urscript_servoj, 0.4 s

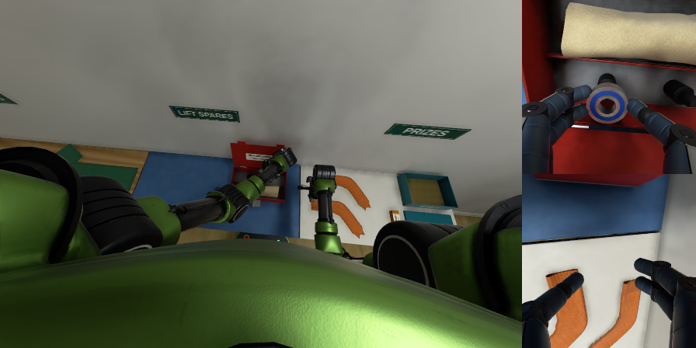R joints 0 -11 102 -3 -110 -3, 403 -225 133, 36 0 -93, 93 7 36, 58, tips 0 -38 145, 12 37 147, -12 37 146. L joints -37 21 55 -31 -101 -52, 473 -4 92, 0 0 -100, 0 100 0, 39, tips 0 28 145, 12 -28 146, -12 -29 146. Torso joints 833. Base. Camera 91 4 1014, 39 4 -92, 10 -100 0
servoj([-0.0076, -0.1991, 1.7852, -0.0457, -1.9112, -0.0557]) # right
rq_move(138) # right
set_thumb([0.000, -0.038, 0.145]) # right
set_index([0.012, 0.037, 0.147]) # right
set_middle([-0.012, 0.037, 0.146]) # right
servoj([-0.6451, 0.3617, 0.9587, -0.5491, -1.7581, -0.9024]) # left
rq_move(177) # left
set_thumb([0.000, 0.028, 0.145]) # left
set_index([0.012, -0.028, 0.146]) # left
set_middle([-0.012, -0.029, 0.146]) # left
set_torso([0.833])
set_base([0.000, 0.000, 0.0000])

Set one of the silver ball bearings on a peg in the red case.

rq_move(139) # right
set_thumb([0.000, -0.038, 0.146]) # right
set_index([0.012, 0.038, 0.146]) # right
servoj([-0.6440, 0.3754, 0.9046, -0.5461, -1.7220, -0.8825]) # left
rq_move(206) # left
set_thumb([0.000, 0.017, 0.142]) # left
set_index([0.012, -0.020, 0.145]) # left
set_middle([-0.012, -0.017, 0.143]) # left
set_base([0.000, 0.000, -0.0002])
